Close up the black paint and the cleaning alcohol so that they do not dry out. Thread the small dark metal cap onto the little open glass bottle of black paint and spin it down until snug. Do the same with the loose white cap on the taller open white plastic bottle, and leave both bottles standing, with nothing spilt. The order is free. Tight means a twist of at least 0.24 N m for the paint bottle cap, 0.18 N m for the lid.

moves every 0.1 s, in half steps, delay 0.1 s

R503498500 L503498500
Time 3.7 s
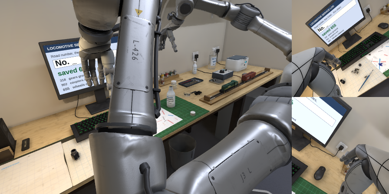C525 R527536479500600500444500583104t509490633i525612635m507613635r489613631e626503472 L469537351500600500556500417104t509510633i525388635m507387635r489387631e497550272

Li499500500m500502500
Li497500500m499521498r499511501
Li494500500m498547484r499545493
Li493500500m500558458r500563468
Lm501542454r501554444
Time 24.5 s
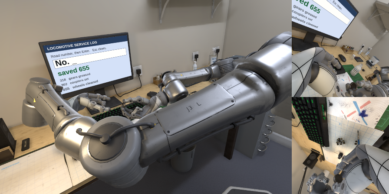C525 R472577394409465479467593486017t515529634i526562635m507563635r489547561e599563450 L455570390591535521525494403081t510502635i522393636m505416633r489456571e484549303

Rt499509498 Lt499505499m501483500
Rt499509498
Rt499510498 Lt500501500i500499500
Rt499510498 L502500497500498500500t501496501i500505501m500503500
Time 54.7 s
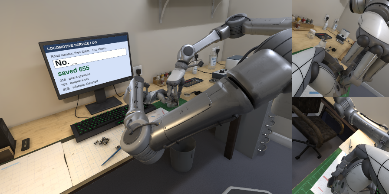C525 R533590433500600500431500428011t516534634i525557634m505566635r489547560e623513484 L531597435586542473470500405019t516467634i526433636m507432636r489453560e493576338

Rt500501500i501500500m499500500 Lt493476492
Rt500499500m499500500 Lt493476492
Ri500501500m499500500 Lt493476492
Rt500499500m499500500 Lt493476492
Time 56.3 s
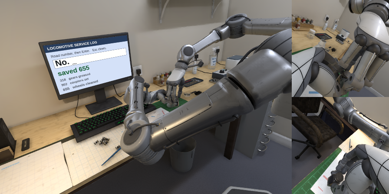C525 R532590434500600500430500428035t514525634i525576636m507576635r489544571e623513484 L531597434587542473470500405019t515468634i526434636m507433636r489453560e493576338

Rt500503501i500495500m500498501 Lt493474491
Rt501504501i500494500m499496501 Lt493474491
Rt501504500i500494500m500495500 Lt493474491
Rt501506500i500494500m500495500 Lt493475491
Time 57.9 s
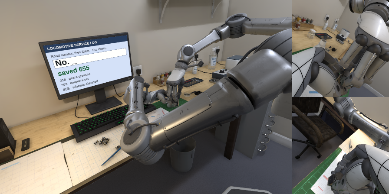C525 R533590434500600500430500428021t515532637i526569636m507571636r489544571e623513484 L531597434586542473470499405018t515469634i525435635m508433636r489453560e493576338

Rt503526491i498489497m499490496r500500498 Lt496474491i499510497
Rt505537484i497484494m499485493r500500497 Lt496474491
Rt506543480i497482493m499483492r500500497 Lt495474491
Rt505540482r500500497 Lt495474491
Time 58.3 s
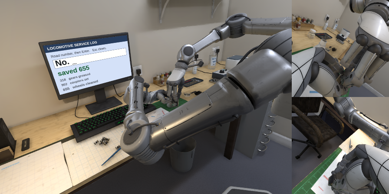C525 R533590433500600500430501428016t516535636i526567636m507569635r489544569e623513484 L531597434586542473470499405018t515468634i525435636m508433636r489453560e493576338

Rt505538483m499482492r500500497 Lt495474491
Rt504537483r500500497 Lt495474491
Rt504537483r500501497 Lt495474491
Rt504537483r500501497 Lt495474491
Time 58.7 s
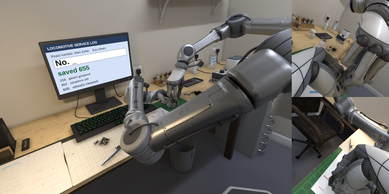C525 R533590433500600500430501428014t516537635i526566635m506570635r489544565e623513484 L531597434586542473470499404018t515469634i525435636m508433635r489453560e493576338

Rt504537483r500501497 Lt495474491
R501500498499504502500t504537483r500501497 Lt495474491
R501500498499510502500t504537483 Lt495474491
R501500498499516502500t504537483r500501499 L506496499503498500500t495474491
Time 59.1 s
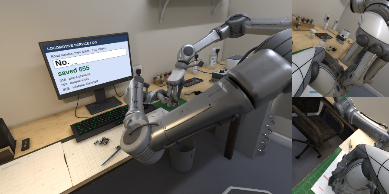C525 R533590433500600500429500430014t516537635i526565635m506570635r489545561e623512484 L531597434586542473470499405018t515468634i525435636m508433636r489453560e493576338

R501500498499520502500t504537483r500501499 Lt495474491
R500500497499524502500t504537483 L506496499500498500500t495474491
R500500500499526502500t504537483 L506496499500498500500t495474491
R501500498499522502500t504537483 Lt495474491
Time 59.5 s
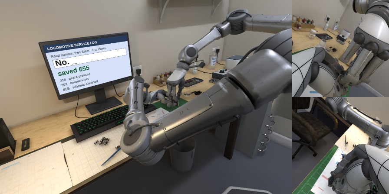C525 R533590433500600500421500439014t516537635i526565635m506570635r489546560e623507483 L531597434587542474471499404018t515468634i526434636m508433636r489453560e493576337

R501500498500518503500t503537483 L506496499t495474491
R501500498500512503500t503537483 L506496499500498500500t495475491
Rt503537483 Lt495475491i498511496
R502500501500502500500t503537483m500481491 Lt495475491m498513494
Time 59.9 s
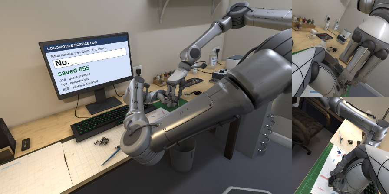C525 R533590433500600500413500450013t516537635i526564635m506570635r489546560e621500481 L531597434587542474472499404019t516468634i526434636m508432636r489453560e493576337

Rt503537483i497486495 Lt495475491
Rt503537483 L506496499503498500500t495475492
R501500498t503537483 L506496499503494500500t495476492
Rt503537483 L505496496500488500500t494476492i499512496m499514494
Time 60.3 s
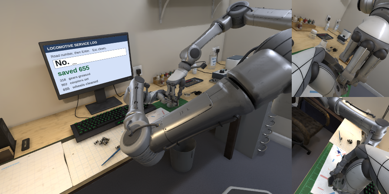C525 R533591434500600500413500450013t516537635i527564635m508570635r489546560e621500481 L531597434587542475472500404019t516467634i525433636m507432636r489453560e493576336

Rt503537483 L504496495500482500500t494475492
Rt503537483 L504496495500476500500t494475492
Rt503537483 L504496495500476500500t494475492
Rt503537483 L505498496501480498500t494475492
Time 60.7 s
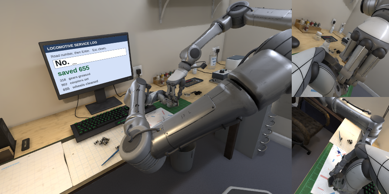C525 R533590433500600500413500450013t516537635i527564635m508571635r489546560e621500481 L530597434589543486485499401019t516468634i526434636m508432636r489453560e493577328

Rt503537483 L505498496503486500500t494475491
Rt503537483 Lt494476492
Rt503536484i497491497m498478490 Lt494476492
Rt503535484i498492497 Lt494477492i497513496m499515493
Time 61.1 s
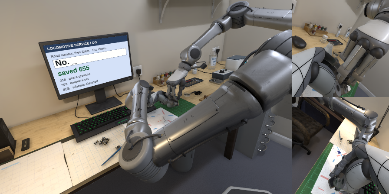C525 R533591433500600500413500450011t517539635i526560634m508571636r489546560e621500481 L530597434590542494493500400018t516467634i527433636m508432637r489453560e493577325

Rt502532486i498493497m498480491 Lt494477492
Rt501515495i499496498m500491496 L507498498t494477492
Rt500499500i500499500m501500500 Lt494477492
Ri501500500m501501500 Lt494477492
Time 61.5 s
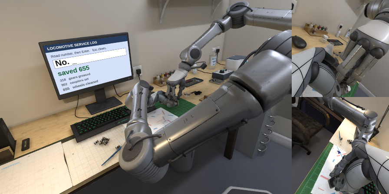C525 R533591433500600500413500450011t517539635i525561634m506571636r489546560e621500481 L530597434590542494493500400019t516467634i526433636m508432637r489453560e494577325

Ri500501500m501501500 Lt494477492
Rt500501500 Lt494477492
Rt500500499i499502500m501502500 Lt494477492
Rt499495499i500507500m500506500r500499502 Lt494477492
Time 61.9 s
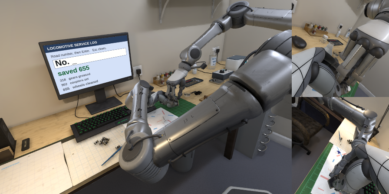C525 R533591433500600500413500450016t516536635i526562634m507573636r489546560e621500481 L530597434590542494493500400019t516467634i526433636m508432637r489453560e494577325

Rt498489499i500513501m500508500r500498505 Lt494477492
Rt498487499i500516501r500497507 Lt494477492
Rt499491499i500510501m499502500r500498507 Lt494480494i499510497m499512495
Rt500498500i500507501m499499500r500499506 Lt495481494i499509497m499510495
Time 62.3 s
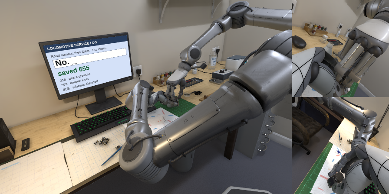C525 R532591433500600500413500450036t514524634i525573634m508581636r489544566e621500481 L531597434590542494493500400019t515468634i526434636m508433636r489453560e494577324

Rt500502500i500506501m499498499 Lt495479494i499510497m499511495
Ri500506501m500497499 Lt496476493m498512495
Ri500507502m500497500r500500501 Lt496474492i498511497
Rt500501500m500497500 Lt496474491
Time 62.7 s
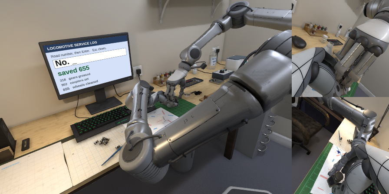C525 R532591433500600500413500450036t514525634i525575634m507579635r489543571e621500481 L531597434590542494493500400019t515469635i526435636m508433636r489453560e494577324

Lt496474491i498511496
Ri501507501 Lt496474491m499513494
R500500497 Lt496474491
R497500498i501508501 Lt496474491
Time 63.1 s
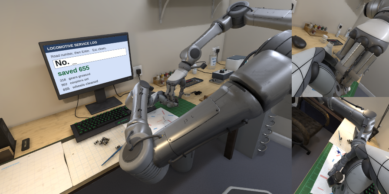C525 R532591433500600500413500450034t514526634i525575635m507576635r489543571e621500481 L531597434590542494493501400019t515469635i526435636m507433636r489453560e494577324

R497502498 Lt496474491m499512495
R497502498i501509501 Lt496474491
Ri501510501 Lt496474491
Lt496474491
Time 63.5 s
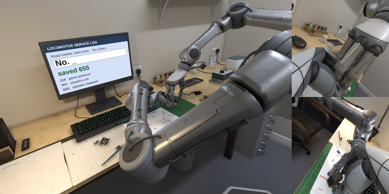C525 R532591433500600500413500450033t514525634i525574635m507576635r489543571e621500481 L530597434590542494493501400019t515469635i526435636m507433635r489453560e494577324

R500500497i501512501 Lt496474491
Ri501512502 Lt496474491
Ri501510502 Lt496474491
Rt501504500i500501501m500496500 Lt496474491
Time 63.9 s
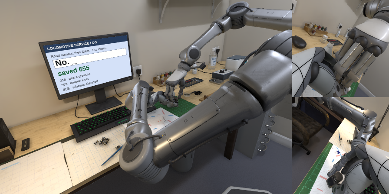C525 R532591433500600500413500450033t514525634i526574635m507576635r489543571e621500481 L530597434590542494493501400019t515469635i526435636m507434635r489453560e494577324

Rt501505500i500498501 Lt496474491
Ri500497500m500496500 Lt496474491
Rt501504500i500497501m500496500 Lt496474491
Rt501504500i500497500m500496500 Lt496474491
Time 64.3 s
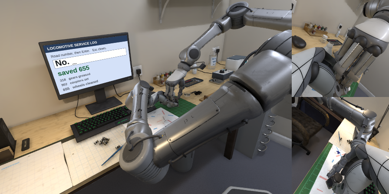C525 R531591433500600500413500450025t515529634i525569635m507572635r489543571e620500481 L531597434590542494493501400019t515469634i526435636m507433635r489453560e494577325

Rt500499500i500497501m500496500 Lt496474491
Rt500499500i500496500m500496500 Lt496474491
Ri500496500m500496500 Lt496474491
Ri500501500m500496500 Lt496474491
